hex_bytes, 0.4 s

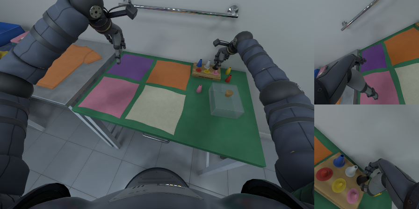R 384 450 649, 0 100 0, 14 0 99, 30, tips 15 24 124, 24 69 125, 7 69 125, -10 40 61, -21 39 55. L -156 275 474, 0 100 0, 2 0 -100, 96, tips 15 12 123, 21 -106 124, 4 -106 125, -13 -107 122, -28 -104 102. Base. Head -1 54. Camera 1270, 0 81 59, 100 0 0

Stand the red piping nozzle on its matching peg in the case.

8018027EA800800800AED8008008008008008008008008008067FD8238017FE82F800800800800800800000800800800800800800800800800800800800800800800800800800800800
